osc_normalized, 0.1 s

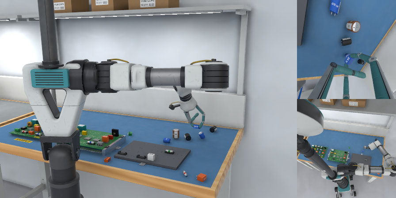R 403 -565 82, 42 -27 -87, 78 -39 49, 51, tips 0 53 154, 20 10 202, -19 9 201. Base. Camera -1045 -452 599, 97 9 -25, 8 -100 -2

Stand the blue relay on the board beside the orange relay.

[-0.028, 0.145, 0.040, 0.035, 0.079, 0.009, 0.58, 0.000, 0.000, 0.000, 0.000, 0.000, 0.000, 0.000, 0.000, 0.000, 0.000, 0.000, 0.000]
